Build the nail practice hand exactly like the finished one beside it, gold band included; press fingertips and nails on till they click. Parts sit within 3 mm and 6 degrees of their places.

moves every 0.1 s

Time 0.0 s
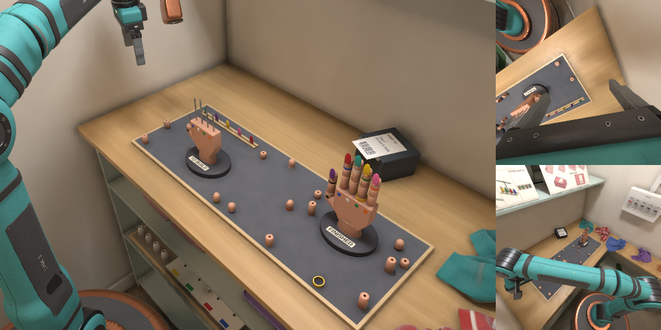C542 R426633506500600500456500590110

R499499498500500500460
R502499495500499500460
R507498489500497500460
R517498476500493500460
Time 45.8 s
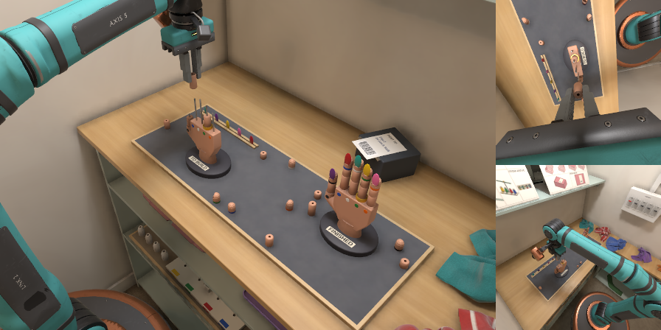C542 R467630468500600500427500431017

hold
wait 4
R500499498
hold
hold
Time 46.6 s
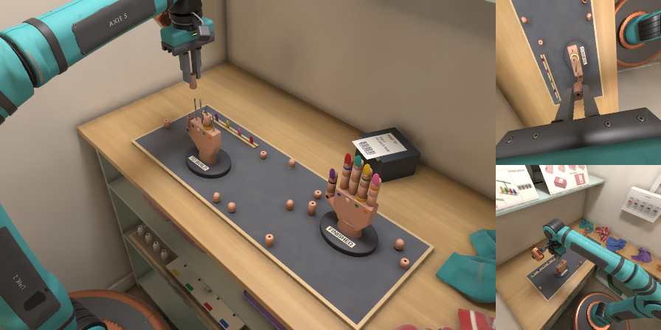C542 R467630468500600500427500431017

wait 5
R499502499
R499504499
R500509498
R500513498
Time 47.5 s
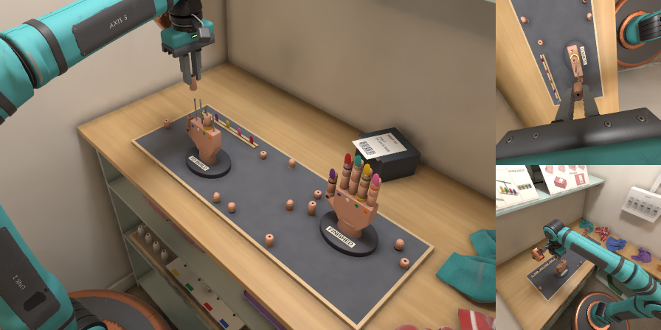C542 R467631468500600500427500431017

R500517498
R499517499
R499515499
R499510499
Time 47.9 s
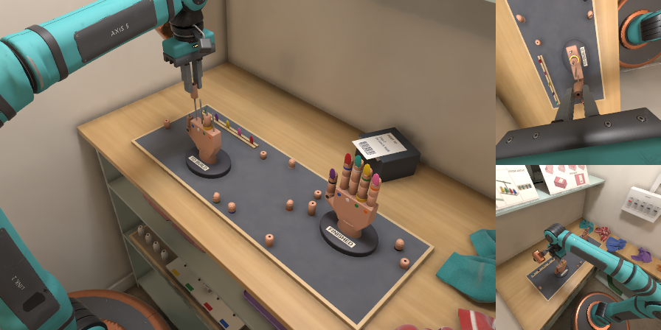C542 R467637468500600500427500431017

R499505499
hold
hold
hold
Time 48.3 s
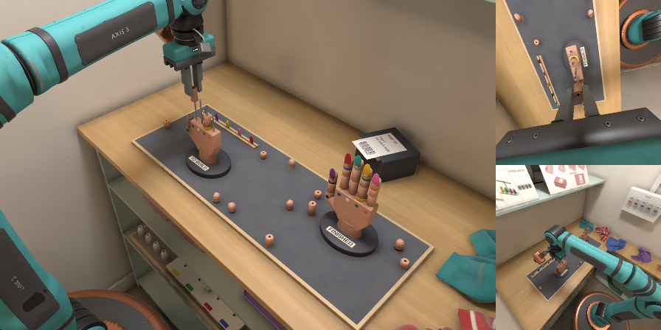C542 R467639468500600500427500431017

R500503499
R500508499
R499516499
R499523499
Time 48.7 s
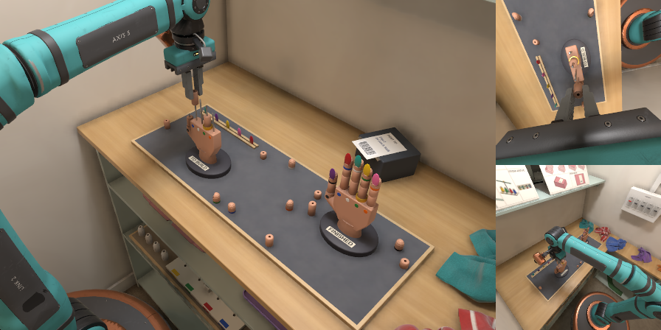C542 R467642468500600500427500431017

R499529499
R499530499
R499525499
R499518499
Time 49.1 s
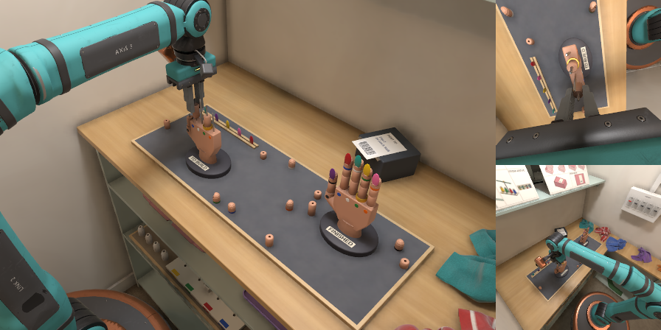C542 R467651468500600500427500431017

R499510499
hold
hold
hold
R500499499500500500510
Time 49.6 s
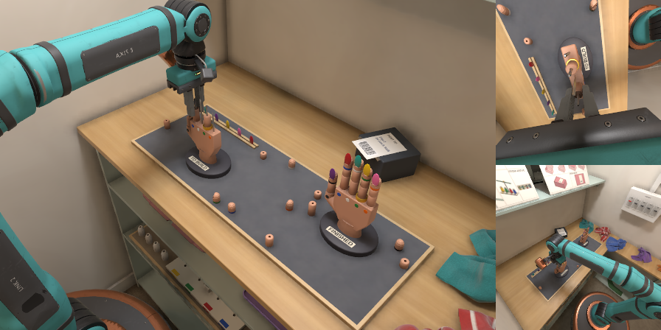C542 R467653468500600500427500431017

R500499499500500500509
hold
R499499499
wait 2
R499490499
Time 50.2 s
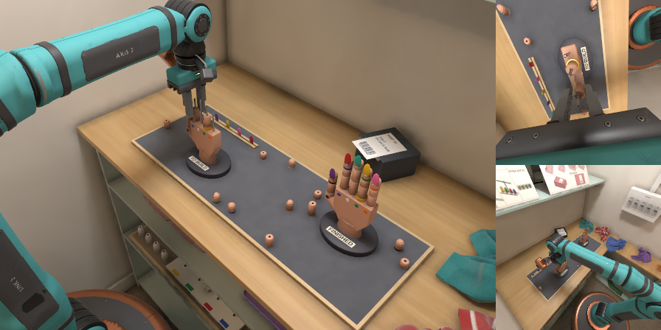C542 R467653468500600500427500431026

R499479499
R500460499
R503448497500500499505
R512452490
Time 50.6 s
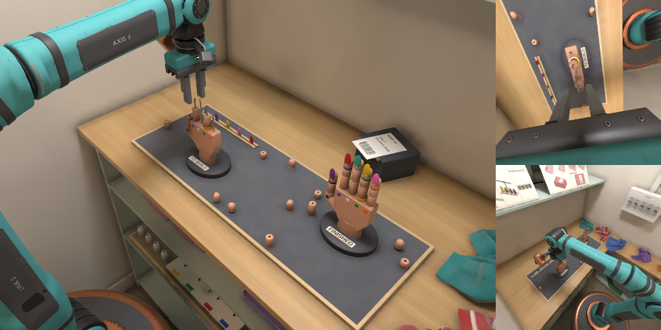C542 R468641468500600500427500431031

R523466481499501499500
R539489468498502498500
R552509459497503497500
R560525452496504497500
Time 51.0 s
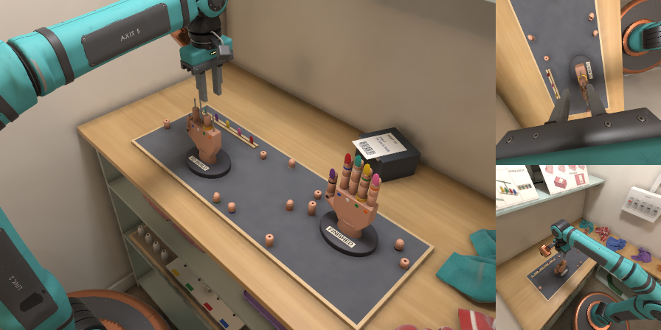C542 R480638458502600498426500433031

R563535449496504497500
R564542449496504496500
R564544448496504496500
R564545448495504496500
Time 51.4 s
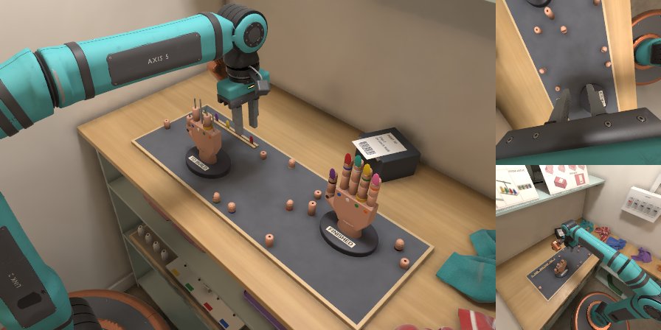C542 R501651443505600494423500436031

R564546449495504496500
R564546449495504496500
R563546450496504496500
R559543452496504497500
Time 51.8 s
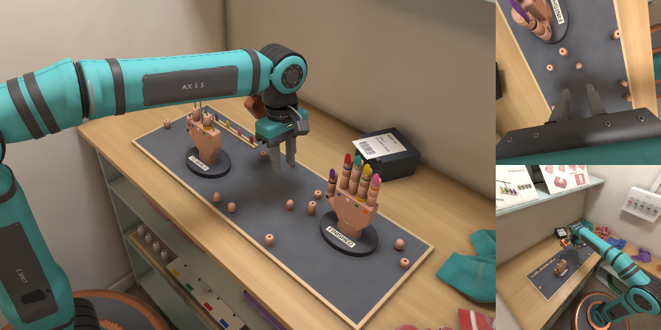C542 R522666427508599489420500440031

R553539456496503497500
R540529466
R527520477498501498500
R514510488499501498500
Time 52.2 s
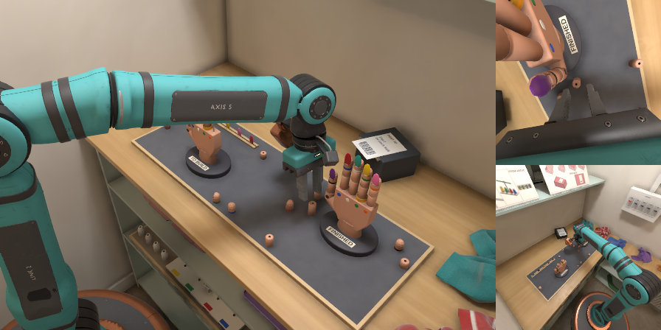C542 R535675417509599486419500442031

hold
R502501498
hold
hold
hold
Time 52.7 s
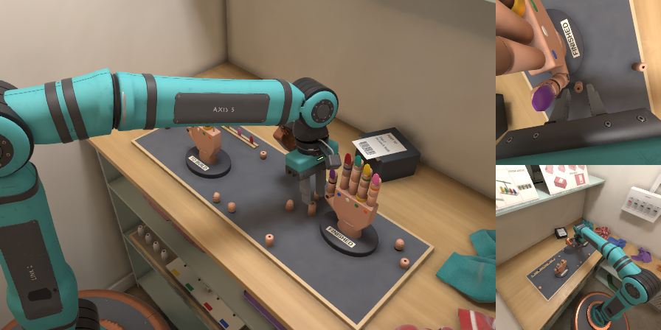C542 R536676416510598486418500442031

R499502500
R499506500
R500512500
R500516500
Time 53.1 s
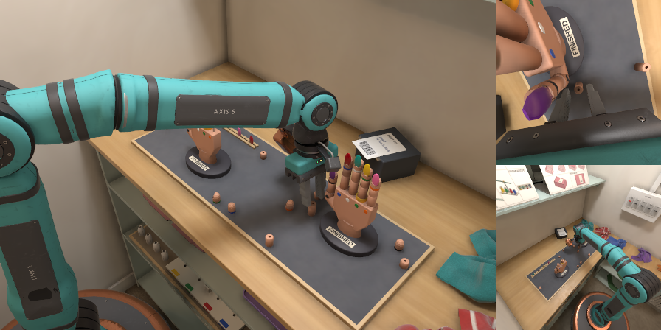C542 R536679416510598486418500442031

R500516500
R499513500
hold
R499503499
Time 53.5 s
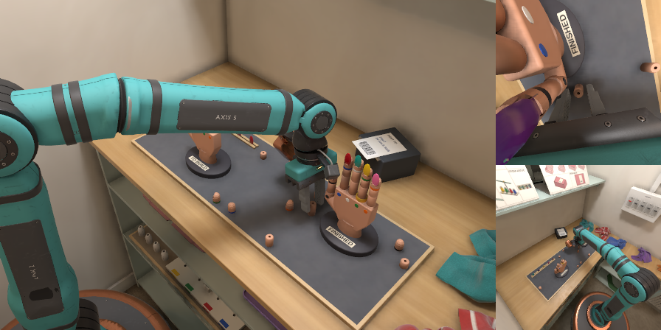C542 R536683416510598486418500442031

hold
R499500499500500500469
R499499500
hold
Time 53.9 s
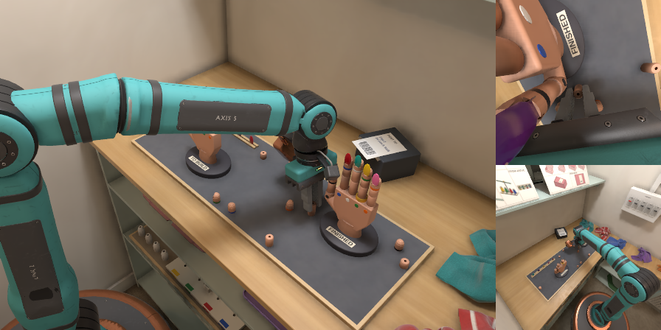C542 R536683416510598486418500442017

hold
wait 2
R497490501
R494480504
R484461511500499500500
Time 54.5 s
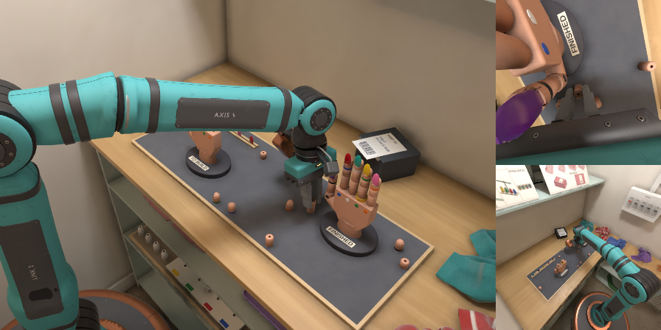C542 R535680417510598486418500442017

R472446520500498500500
R461437529500497500500
R452436535500497500500
R448437538500497500500
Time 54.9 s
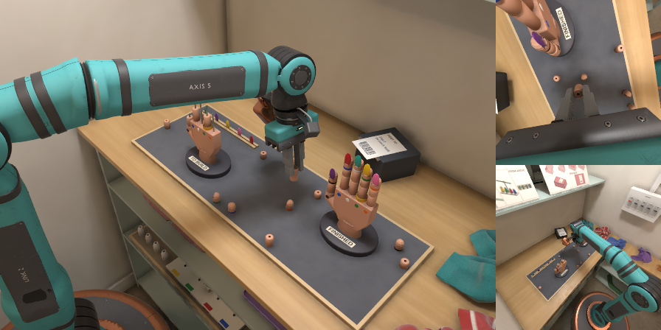C542 R523661426511598486420500440017

R445438540500497500500
R444439540500497501500
R444440541500496501500
R442442542501496501500
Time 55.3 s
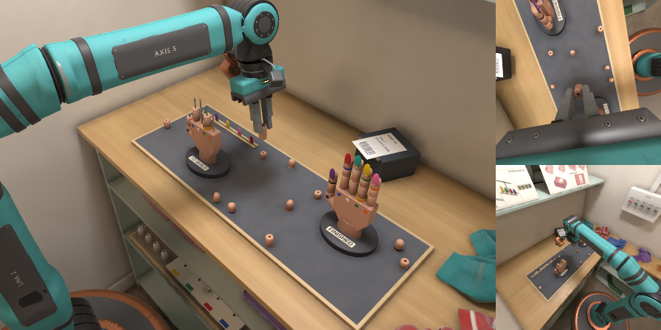C542 R505641439512598486423500437017

R440447543501496501500
R436458546501496500500
R434471548500496500500
R437485547500496501500
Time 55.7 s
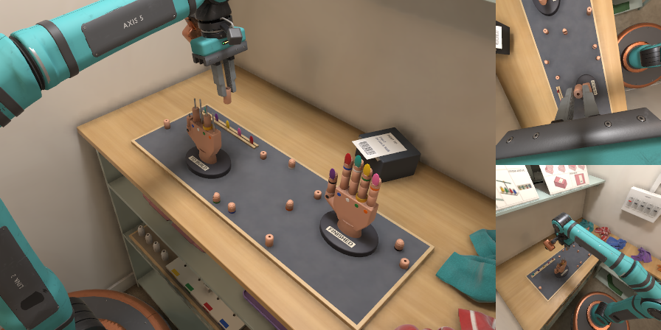C542 R485628453513598487426500433017

R443493542
R457497531501497501500
R471499520
R484500510
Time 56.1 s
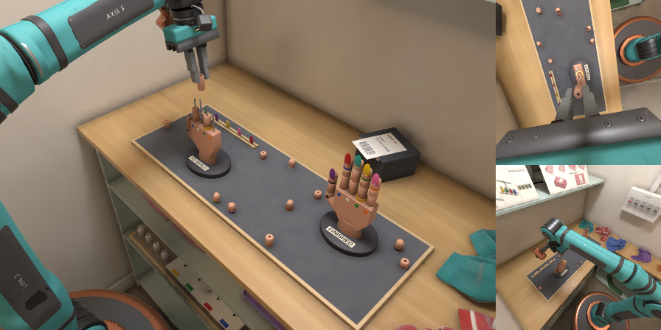C542 R472627463512598487428500431017

R492500504
hold
hold
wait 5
R500501499
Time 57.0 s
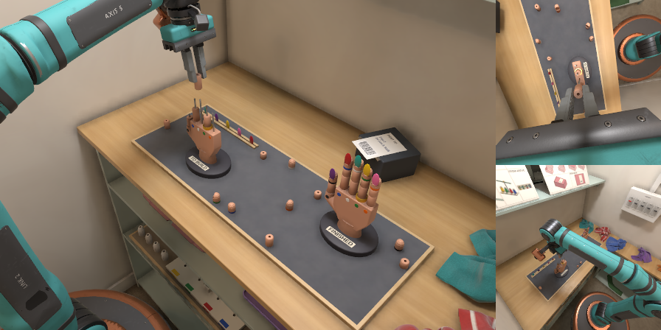C542 R471628464512598488428500431017

R500504499
R500509499
R500513499
R500516499
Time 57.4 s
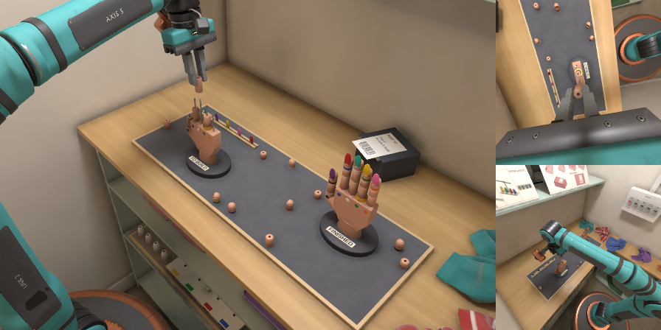C542 R471630464512598488428500431017

R500517498
R500514499
R500510499
R499506499
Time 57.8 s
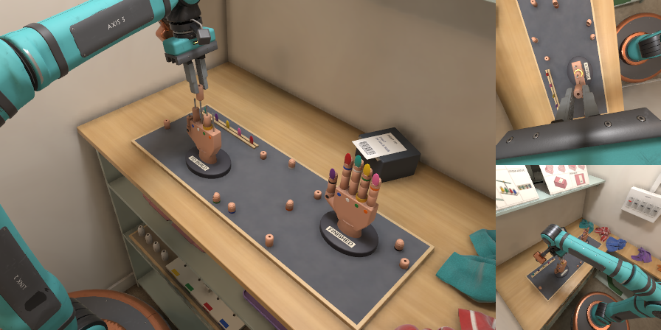C542 R471635464512598488428500431017

hold
hold
hold
R500503499
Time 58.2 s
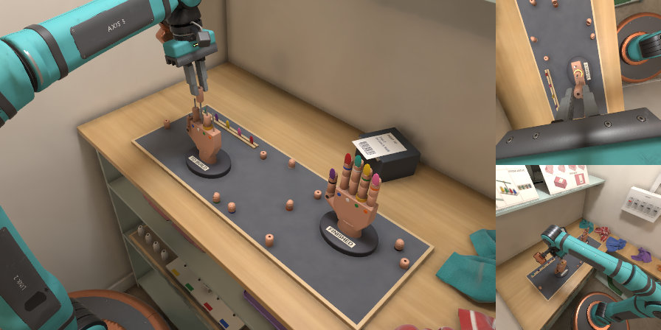C542 R471636464512598488428500431017

R500509499
R499518499
R499527499
R499533499
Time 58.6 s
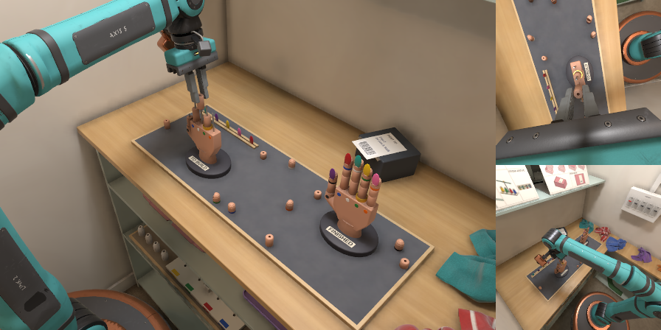C542 R471643464512598487428500431017

R499534499
R499529499
R499521499
R499512499
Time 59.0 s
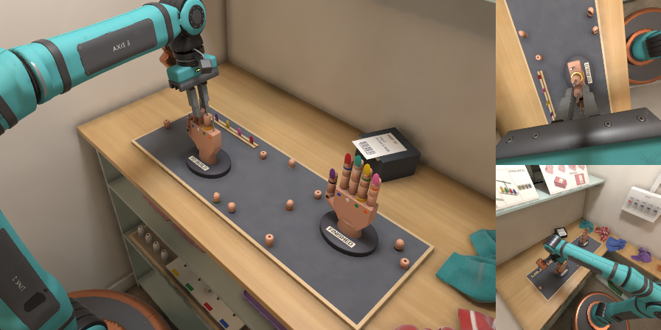C542 R471652464512598487428500431017

hold
hold
hold
R500499499500500500510
R500499499500500500509
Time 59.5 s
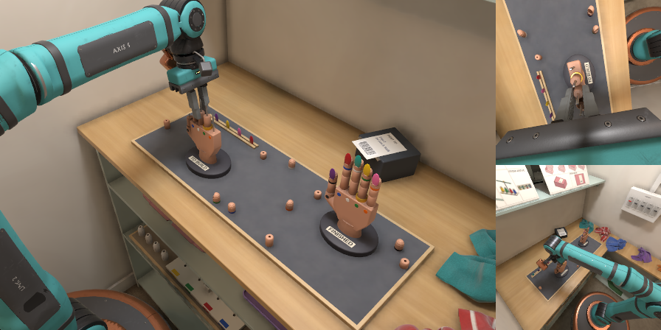C542 R471653464512598488428500431020

hold
R499499499
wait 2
R499491499
R499481499
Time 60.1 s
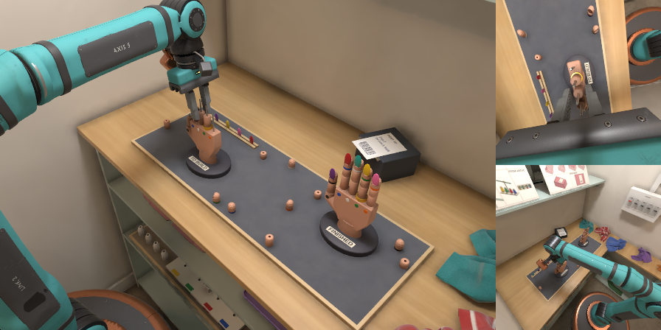C542 R471652464512598488428500431026

R499465499
R499454500500500500505
R497456503
R493467508500500501500
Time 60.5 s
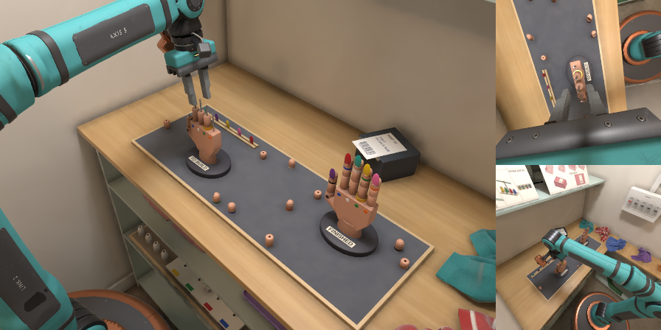C542 R471640464512598488428500431031

R483487519502500502500
R474505531503500503500
R465523542504500504500
R459536549505500505500
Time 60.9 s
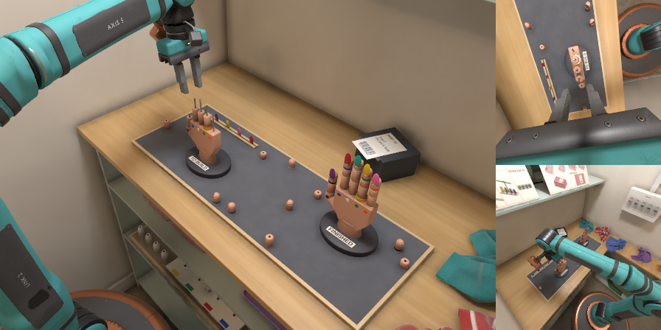C542 R464639473510599490428500431031

R457547551505500505500
R457554551505500505500
R458558549505500505500
R461561545505500505500
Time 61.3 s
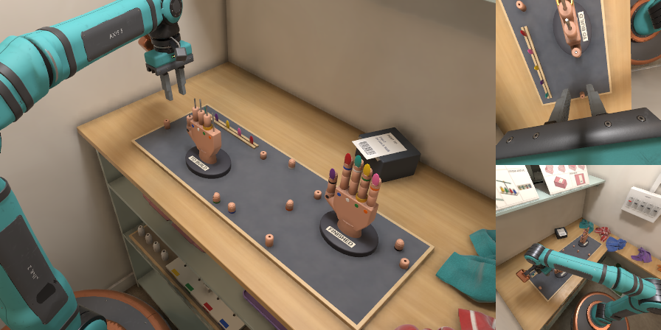C542 R451656489505600495428500431031

R466560539505500504500
R473557531504500503500
R481545520
R489532511502500502500
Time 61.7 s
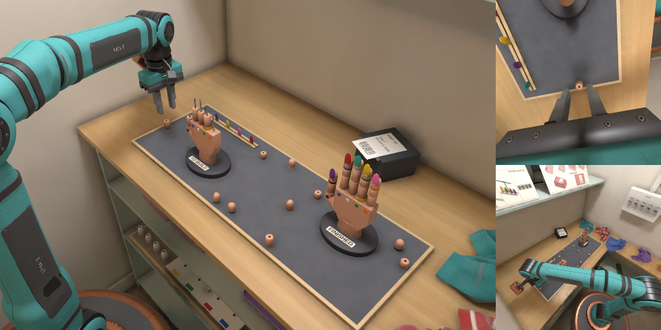C542 R441674501501600498428499431031

R495517504
hold
hold
hold
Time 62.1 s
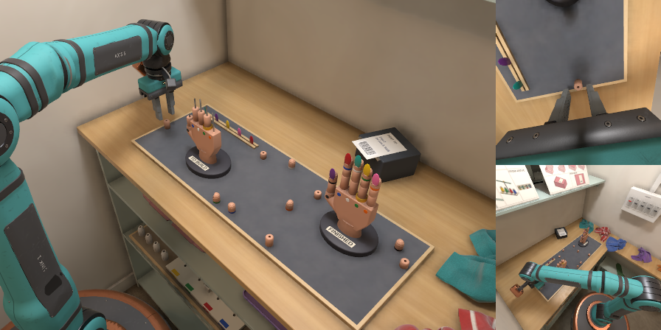C542 R440679502500600499428499431031

hold
R500502498
R500506498
R500512498
R500516499
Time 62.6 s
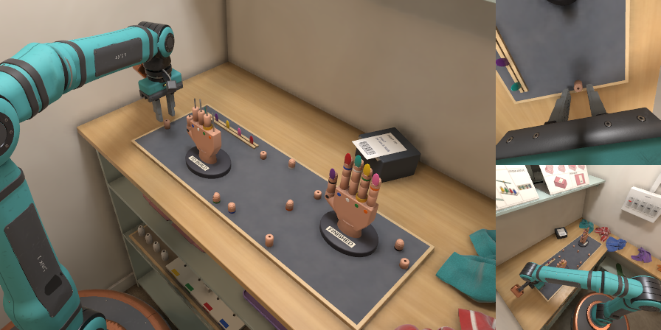C542 R440681502500600499428499431031

R500515499
R500512499
hold
R499503498
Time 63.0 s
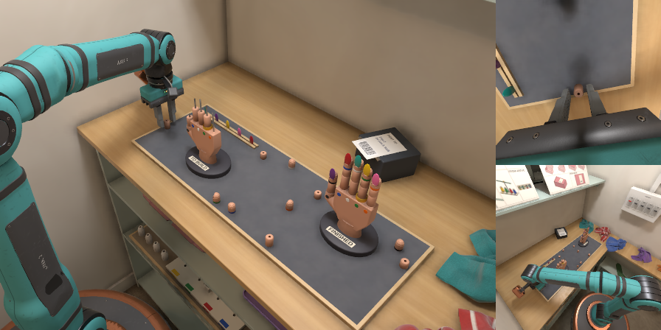C542 R441685502500600499428499431031

hold
R499499499501500500469
hold
hold
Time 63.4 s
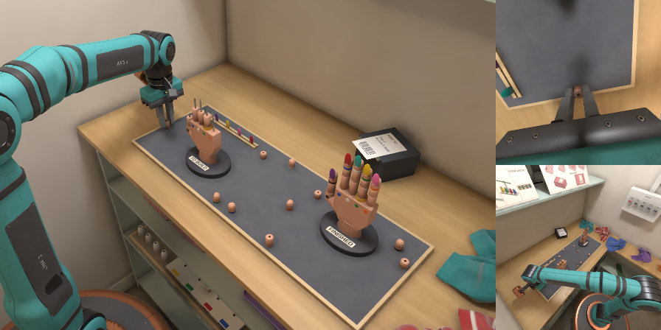C542 R440686502500600500428500431017

R500499499
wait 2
R500490499
R500479498
R502460495
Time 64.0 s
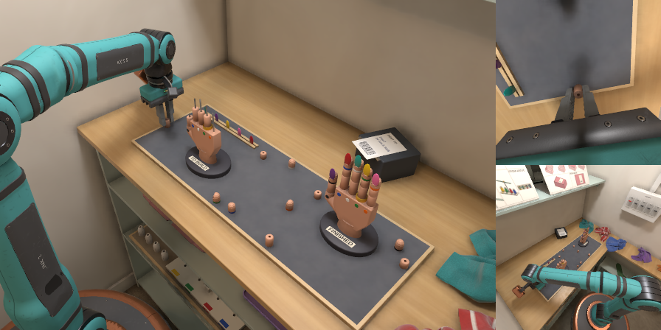C542 R441684502500600500428500431017

R506444490
R515433481
R524429470
R532431459
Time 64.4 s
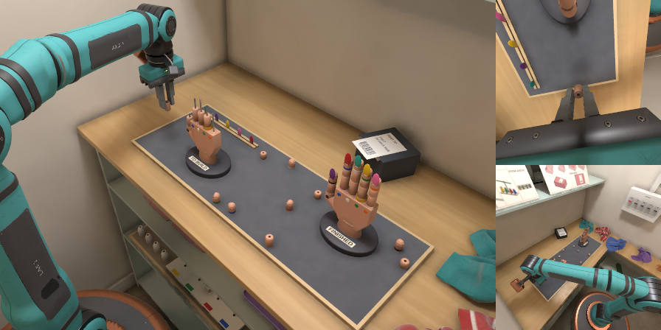C542 R444665497500600501428500431017

R538434452
R541438448
R543441445499500499500
R546448442
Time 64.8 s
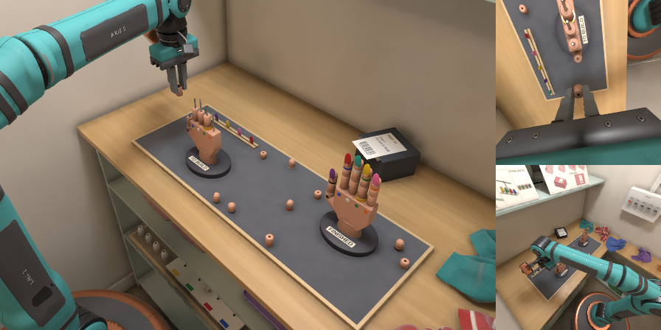C542 R457644482499600501428500431017

R548458439
R547473440
R543487445
R533498457
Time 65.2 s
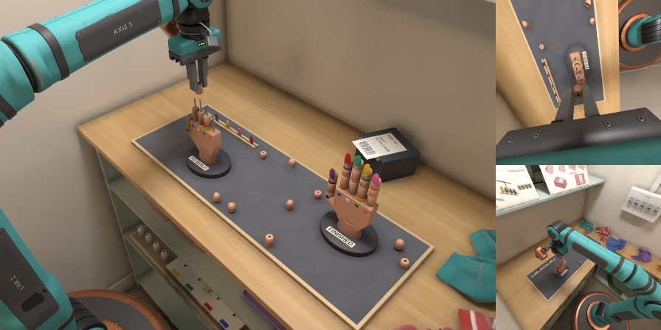C542 R472634463500600501428500431017

R523505470
R513505483
hold
hold
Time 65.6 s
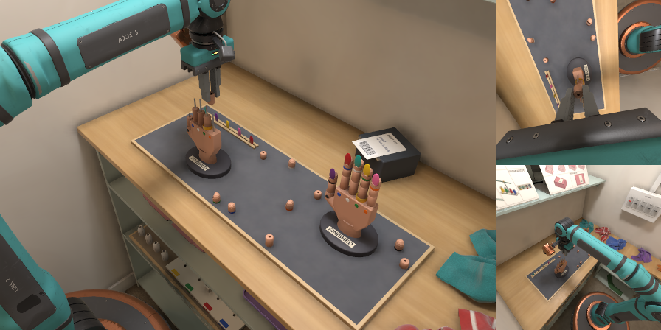C542 R478635456500600500428500431017

hold
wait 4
R499501500
R499504500
R499509500
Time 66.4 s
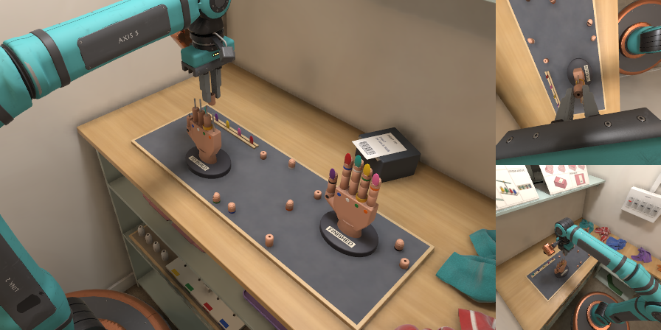C542 R479636456500600500428500431017

R499513500
R499516500
R499516500
R500513499
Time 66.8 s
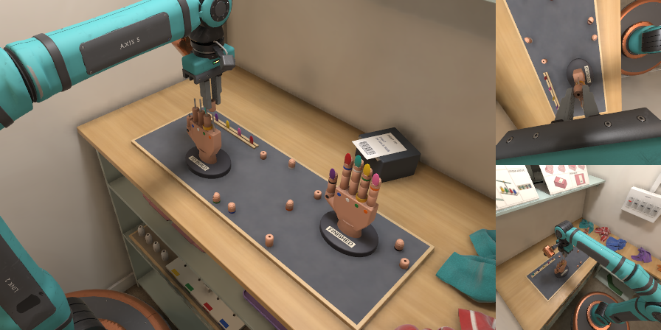C542 R479641456500600500428500431017

R499509499
R499505499
hold
hold
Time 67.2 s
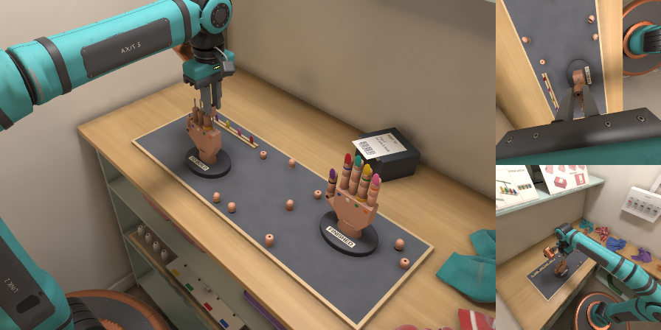C542 R479643456500600500428500431017

hold
R500504499
R499511499
R499522499
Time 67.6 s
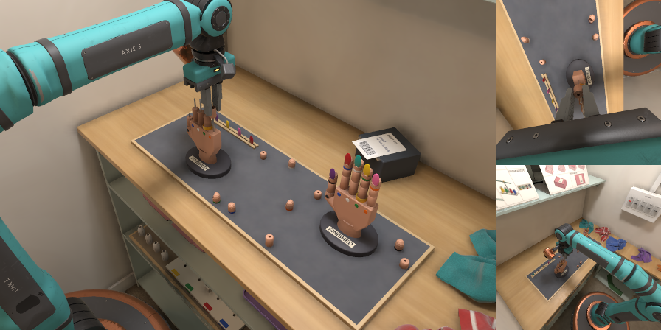C542 R479645456500600500428500431017

R499529499
R499529499
R499523499
R499514499
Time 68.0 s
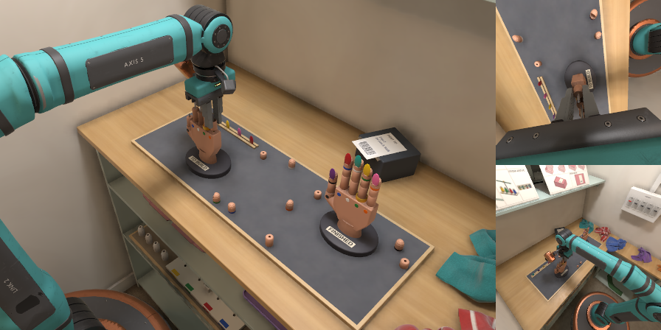C542 R479654456500600500428500431017

hold
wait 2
R500499500
R500498500500500500510
R500498500500500500509
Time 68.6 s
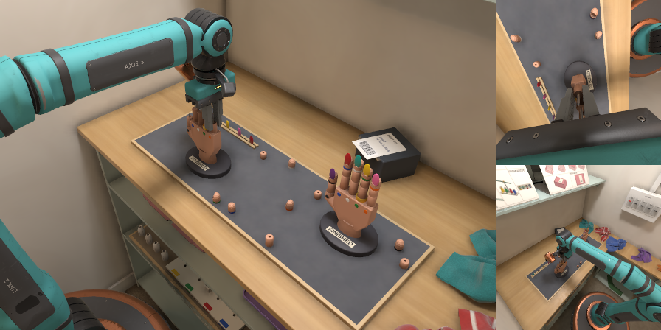C542 R479655456500600500428500431025

hold
hold
R499499499
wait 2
R499491499
R499481499
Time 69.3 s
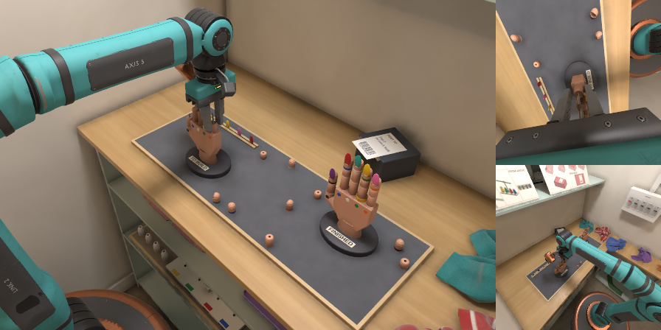C542 R479655456500600500428500431026

R500466499
R502458498500500500505
R511463496
R522478494
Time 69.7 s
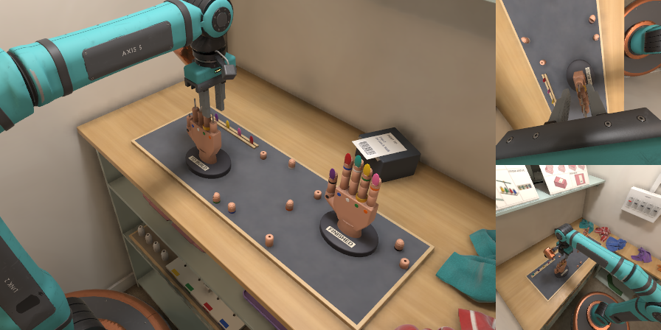C542 R480644456500600500428500431031

R537502496
R549523500
R555541508
R554551516
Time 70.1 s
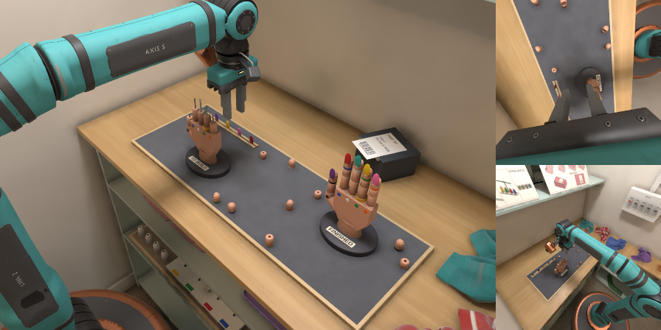C542 R494648456500600500428500431031

R547559524
R538564528
R527564524
R516559518
